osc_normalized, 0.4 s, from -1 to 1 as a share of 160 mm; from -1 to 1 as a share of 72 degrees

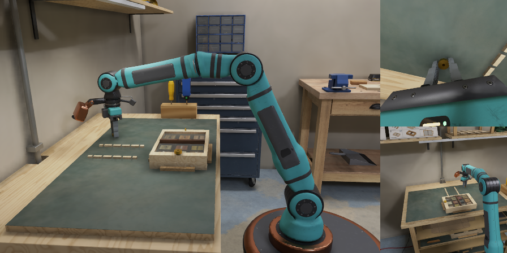R 859 -75 33, 0 0 -100, -49 87 1, 25. Base. Camera 443 1218 466, 7 -95 -29, -100 -7 -1

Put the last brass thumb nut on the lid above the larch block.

[-0.112, 0.024, 0.348, -0.004, -0.003, 0.103, 0.74, 0.000, 0.000, 0.000]
